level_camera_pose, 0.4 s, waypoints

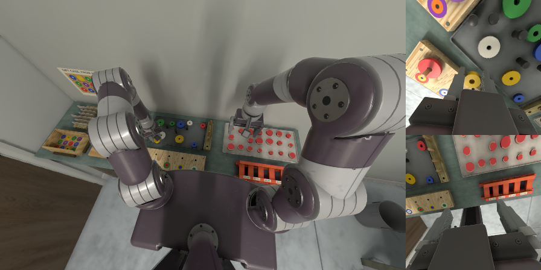R 168 555 316, 0 100 0, 99 0 -16, 94. L -277 788 407, 1 100 0, 89 -1 46, 35. Base. Camera 874, 0 88 48, 100 0 0
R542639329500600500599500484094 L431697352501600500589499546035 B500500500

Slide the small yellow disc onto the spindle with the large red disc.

L412693343501600500595500530025
